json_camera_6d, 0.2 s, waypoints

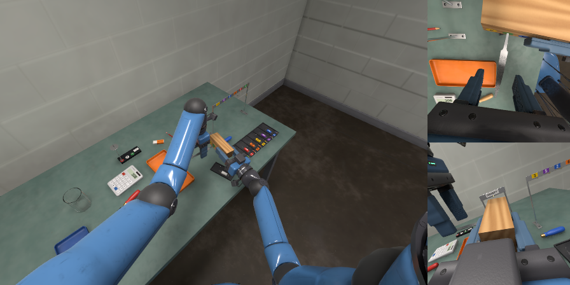R 42 27 867, -59 -66 47, 79 -33 52, 46. L -60 32 836, 0 65 76, 59 61 -52, 52. Base. Camera 874, 0 -65 -76
{"right": {"position": [0.042, 0.027, 0.867], "rotation": [0.182, -0.677, -0.713, 0.788, -0.333, 0.517], "gripper": 0.046}, "left": {"position": [-0.060, 0.032, 0.836], "rotation": [0.805, -0.453, 0.383, 0.593, 0.613, -0.522], "gripper": 0.052}, "base": [0.000, 0.000, 0.000]}

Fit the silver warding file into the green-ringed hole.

{"right": {"position": [0.042, 0.027, 0.866], "rotation": [0.433, -0.745, -0.508, 0.689, -0.091, 0.719], "gripper": 0.030}, "left": {"position": [-0.057, 0.012, 0.812], "rotation": [0.800, -0.472, 0.370, 0.600, 0.619, -0.507], "gripper": 0.052}, "base": [0.000, 0.000, 0.000]}
